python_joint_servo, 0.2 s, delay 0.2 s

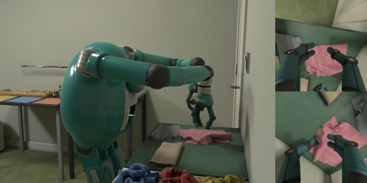R joints 83 37 -70 84 83 -89 -79, 492 -72 909, 0 0 -100, -80 61 0, 32, tips 0 -25 146, 12 24 146, -12 24 147. L joints 69 51 -54 105 -102 98 71, 442 167 929, 2 1 -100, 99 12 2, 32, tips 0 25 145, 12 -24 147, -12 -24 146. Torso joints 487. Base. Camera 575 -1431 1299, -27 95 -17, 96 28 -1
right.servo_j([1.445, 0.638, -1.220, 1.465, 1.449, -1.548, -1.386])
right.gripper.move(0.032)
right.move_thumb(0.000, -0.025, 0.146)
right.move_index(0.012, 0.024, 0.146)
right.move_middle(-0.012, 0.024, 0.147)
left.servo_j([1.199, 0.895, -0.945, 1.835, -1.773, 1.714, 1.241])
left.gripper.move(0.032)
left.move_thumb(0.000, 0.025, 0.145)
left.move_index(0.012, -0.024, 0.147)
left.move_middle(-0.012, -0.024, 0.146)
torso.move(0.487)
base.move(0.000, 0.000, 0.000)

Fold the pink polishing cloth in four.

right.servo_j([1.464, 0.619, -1.253, 1.418, 1.463, -1.521, -1.692])
right.move_thumb(0.000, -0.026, 0.145)
right.move_middle(-0.012, 0.025, 0.147)
left.servo_j([1.210, 0.832, -0.965, 1.772, -1.799, 1.701, 1.272])
left.gripper.move(0.031)
left.move_index(0.012, -0.024, 0.146)
